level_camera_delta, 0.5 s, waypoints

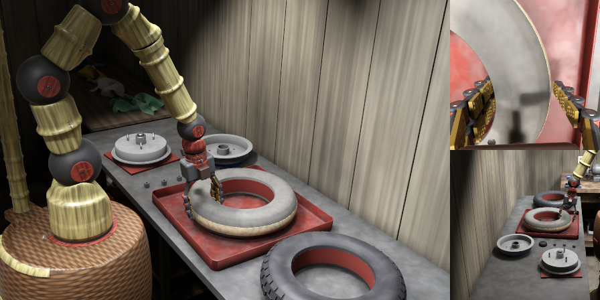R -43 787 1278, 13 99 7, -84 15 -52, 82. Base. Camera 849, 1 42 91, 100 -3 0

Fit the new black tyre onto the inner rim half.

R501498500500500501515
